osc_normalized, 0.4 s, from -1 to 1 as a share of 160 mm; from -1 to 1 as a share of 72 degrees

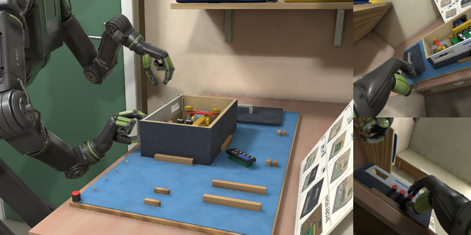R 373 -220 59, 99 -12 -3, 5 15 99, 20, tips 15 28 124, 24 63 126, 6 63 126, -10 43 57, -22 41 53. L 421 40 136, 17 -3 -98, -97 17 -18, 18, tips 15 -31 124, 24 -63 126, 6 -63 125, -10 -40 66, -22 -39 59. Base. Camera 384 -1222 390, 7 95 -29, 100 -7 -1

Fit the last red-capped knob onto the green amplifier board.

[-0.027, 0.017, 0.000, 0.000, 0.000, 0.000, 0.52, 0.000, 0.015, 0.006, -0.006, -0.014, 0.005, 0.000, -0.015, 0.005, 0.001, -0.010, 0.020, 0.005, -0.013, 0.026, 0.000, 0.000, 0.000, 0.000, 0.000, 0.000, 0.63, 0.000, 0.000, 0.000, 0.000, 0.000, 0.000, 0.000, 0.000, 0.000, 0.000, 0.000, 0.000, 0.000, 0.000, 0.000, 0.000, 0.000, 0.000]
